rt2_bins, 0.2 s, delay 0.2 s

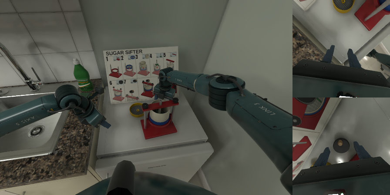R 618 -188 884, 1 0 -100, -63 -78 -1, 76. L 462 121 974, 20 -28 -94, -81 -59 0, 42. Base. Head -8 43. Camera 111 -12 1427, 72 -11 -68, -15 -99 0

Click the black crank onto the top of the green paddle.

0 128 128 125 128 127 128 175 128 128 128 128 128 128 157 128 128 128 128 128
